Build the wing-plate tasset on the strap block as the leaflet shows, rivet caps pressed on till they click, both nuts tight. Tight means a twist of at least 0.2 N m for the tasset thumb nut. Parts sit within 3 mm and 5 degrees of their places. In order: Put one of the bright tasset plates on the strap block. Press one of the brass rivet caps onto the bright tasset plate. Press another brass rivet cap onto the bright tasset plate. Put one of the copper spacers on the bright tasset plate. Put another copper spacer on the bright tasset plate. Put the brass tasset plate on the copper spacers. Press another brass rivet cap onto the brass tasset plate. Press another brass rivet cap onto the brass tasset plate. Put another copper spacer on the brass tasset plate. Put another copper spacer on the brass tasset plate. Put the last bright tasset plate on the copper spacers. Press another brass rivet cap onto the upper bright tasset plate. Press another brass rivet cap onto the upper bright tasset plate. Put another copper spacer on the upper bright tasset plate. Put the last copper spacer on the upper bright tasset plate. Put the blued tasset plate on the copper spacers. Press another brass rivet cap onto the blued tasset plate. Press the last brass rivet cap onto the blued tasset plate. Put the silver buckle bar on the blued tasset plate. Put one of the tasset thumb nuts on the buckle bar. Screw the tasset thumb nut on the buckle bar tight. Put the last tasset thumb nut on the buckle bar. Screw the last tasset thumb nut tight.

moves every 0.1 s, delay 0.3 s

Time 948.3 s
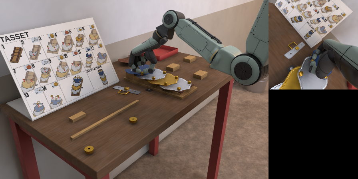C526 R508607512500600500407500536001t521541629i525567631m508555576r487552567e592574444

hold
hold
Rt502508496i501493496
Rt500501499i500499499
Rt500499500i500501500
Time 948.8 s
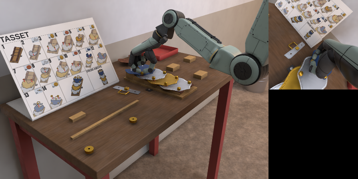C526 R508606512500600500407500536000t521541630i524567632m508555576r487552567e592574444

hold
Rt500498500i500502500
Rt500498500i499503500m500499502r500499502
Rt500495499i499507499m500499506r500498506
Rt501493500i499509499m500500507r500497508
Rt501495500m500500507r500498508
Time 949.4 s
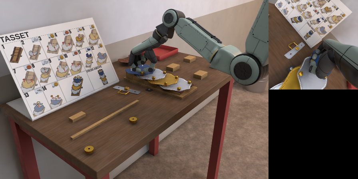C526 R508606512500600500407500536002t521540630i524568632m508555576r487552567e592574444

Rt501498500m500500506r500499506
Rt500501499m500499506r500500504
R500499500
hold
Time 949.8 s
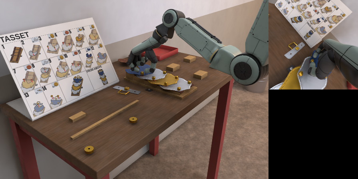C526 R508606512500600500407500536013t522534629i523578630m508554584r487548576e592574444

R500499500r500500501
R500497500
R499492499
R495491494500501500500
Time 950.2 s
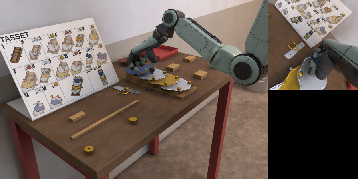C526 R508606512500600500407500536012t522535628i523578631m508553589r487548579e592574444

R485494484500503500500
R476499476500506500500t500497500i500502500
R471505472500508500500
R473509473500508500500
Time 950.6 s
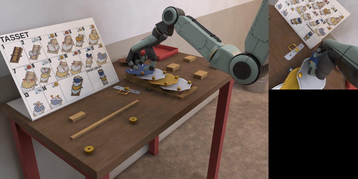C526 R507603511500600500407500537012t522535628i523578631m508553589r487548580e591574444

R479511478500506500500
R486511486500504501500
R493509493500502501500
R498507498500501500500
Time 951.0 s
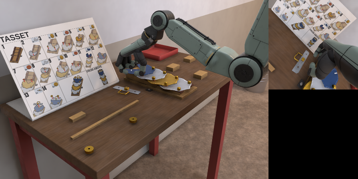C526 R496605500500600500412500547015t522532628i523580631m508553589r487548580e589574440

hold
hold
R500500500
hold
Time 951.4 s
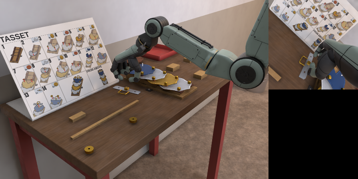C526 R492609496500600500414500550015t522532628i523580631m508553589r487548580e589574439

R500502500
R500507500
R501513500
R501518500
R500517500t500502500i500497500
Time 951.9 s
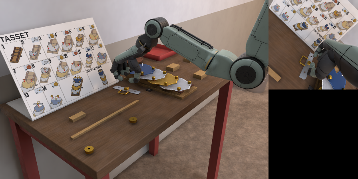C526 R492610496500600500414500550015t522532628i523580631m508553589r487548580e590575438

R500513500t500504500i500495500
R500507500t500504500i500495500
R500503500t500503500i501495500
Rt500502500i501495500
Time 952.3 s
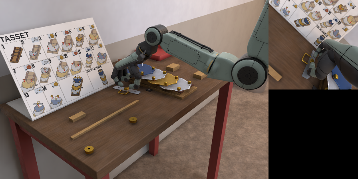C526 R492617496500600500414500550014t522533628i523578631m508553589r487548580e591575438

Rt500502500i501495500
Rt500497500i500495500
Ri500495500
Rt500501500i500499499
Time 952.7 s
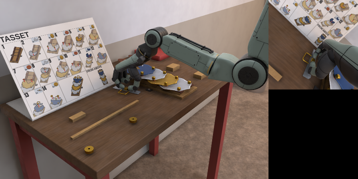C526 R492618496500600500414500550006t522537628i524571631m508553589r487548580e591575438

Rt501507498i501496497m500500498r500500498
Rt501511496i501493495m500500496r500500496
Rt501510496i502491495
Rt501511496i502490495m500500496r500500496
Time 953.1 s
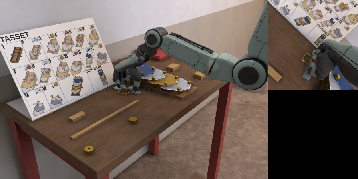C526 R492618496500600500414500550006t522536629i524568630m508553589r487548580e591575438

Ri502489495m500500496r500500497
Rm500500496r500500497
R500498500m500500496r500501497
R500492500
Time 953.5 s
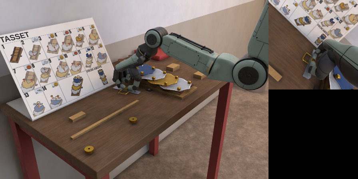C526 R492618496500600500414500550004t522538628i525568630m508553583r487549574e591575438

R500485500500504500500m500500497r500501497
R500481500500511501500m500500497r500501497
R501481501500515500500
R501482503500517500500m500501498r500501498
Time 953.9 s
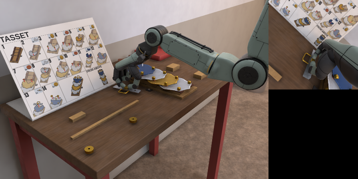C526 R492616496500600500414500551004t522538628i524568631m508553579r487549571e591575438

R501484504500518500500
R502486506500518499500
R502487507500517499500
R503489509500517500500
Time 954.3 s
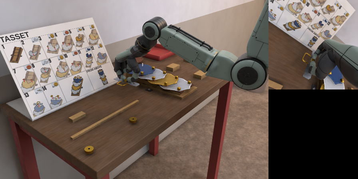C526 R493607497499600500431499572004t522538628i524568631m508554576r487551568e589575437

R504491509500518500500
R504492510500518499500
R504493511500517499500
R504496511500517500500
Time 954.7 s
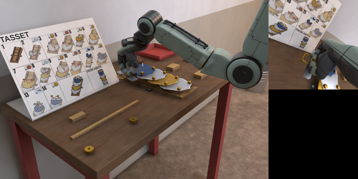C526 R494602500499600500453500588004t522538628i524568631m508554576r487551568e585574438

R504496512500517500500
R504497512500517499500
R504498512500518499500
R504498512500518500500
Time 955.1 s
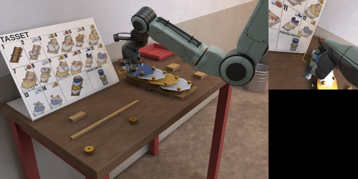C526 R496600505499600500475500597004t522538628i524568631m508554576r487551568e581573440

R504498512501517500500
R505499512501517499500
R505499512500517499500
R505499513500518500500
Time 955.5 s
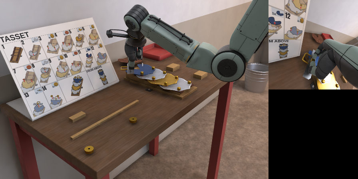C526 R498599510499600500502500600004t522538628i524568631m508554576r487551568e575570443

R505498514500518500500
R505499514500517499500
R505499514500517499500
R505499514500517500500
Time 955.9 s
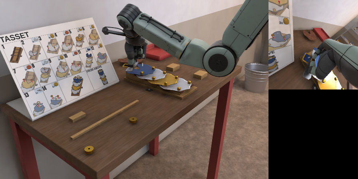C526 R500599516499600500529500596004t522538628i524568631m508554576r487551568e569568447

R506500516500517500500
R507501517500517500500
R506502516500513500500
R504505510500506500500
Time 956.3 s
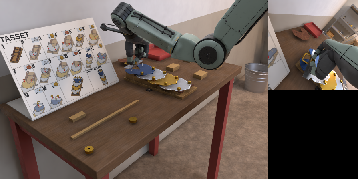C526 R503599523500600500556500583004t522538628i524568631m508554576r487551568e561562453

R502506505
hold
R500500500
hold
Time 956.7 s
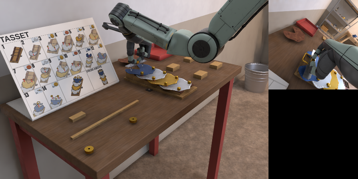C526 R504601528500600500566500575004t522538628i524568631m508554576r487551568e559560457

hold
R501501500500501500500
R502503500
R501504501
R500503501
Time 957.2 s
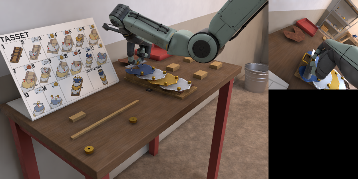C526 R504602528500600500566500576004t522538628i524568631m508554576r487551568e559560457

R500502500
R500502500
hold
hold
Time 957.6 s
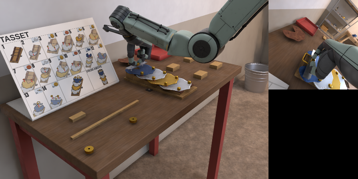C526 R505603529500600500566500575004t522538628i524568631m508554576r487551568e559560457

hold
R500501500
R501503500
R501503499
hold
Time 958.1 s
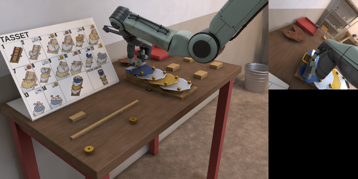C526 R505604529500600500566500575004t522538628i524568631m508554576r487551568e559560457

R500501500
hold
hold
R500500500t501508497i502492496r500501500
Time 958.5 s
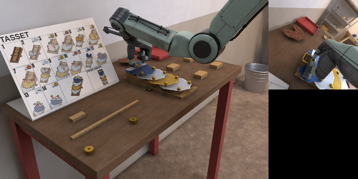C526 R505605528500600500566500575004t522538628i524568631m508554576r487551568e560560457

Rt500503499i500497499r500501500
Rt500499500i500501500r500499500
Rr500499500
Rt500499500i500501500
Rt500498500i500502500
